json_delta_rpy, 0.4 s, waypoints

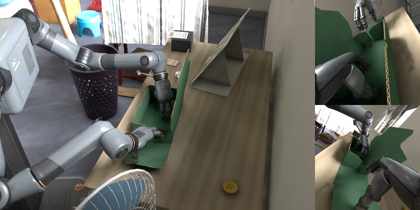R 540 -182 72, 19 21 -96, 59 76 28, 96, tips 15 -16 121, 28 96 125, 6 102 125, -17 100 121. L 616 75 18, 1 0 -100, -27 96 -1, 71, tips 17 -2 123, 27 -89 124, 6 -90 124, -16 -90 121. Base. Camera 565 -964 926, 2 76 -64, 100 -4 -2

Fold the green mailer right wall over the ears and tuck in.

{"right": {"position": {"x": 1.6, "y": 1.1, "z": -1.7}, "rotation": {"roll": 0.4, "pitch": 0.4, "yaw": 1.4}, "grip": 0.92, "thumb": {"thumb_x": 2.2, "thumb_y": 2.9, "thumb_z": 1.4}, "index": {"index_x": -1.3, "index_y": -7.9, "index_z": 0.0}, "middle": {"middle_x": 0.0, "middle_y": -8.2, "middle_z": 0.0}, "ring": {"ring_x": 0.2, "ring_y": -7.7, "ring_z": 0.0}}, "left": {"position": {"x": 0.0, "y": 2.5, "z": -14.2}, "rotation": {"roll": 0.4, "pitch": 0.8, "yaw": 0.1}, "grip": 0.58, "thumb": {"thumb_x": -0.1, "thumb_y": -2.9, "thumb_z": 0.3}, "index": {"index_x": 0.0, "index_y": 0.0, "index_z": 1.0}, "middle": {"middle_x": 0.0, "middle_y": 2.0, "middle_z": 0.6}, "ring": {"ring_x": 0.2, "ring_y": -0.1, "ring_z": -0.3}}}
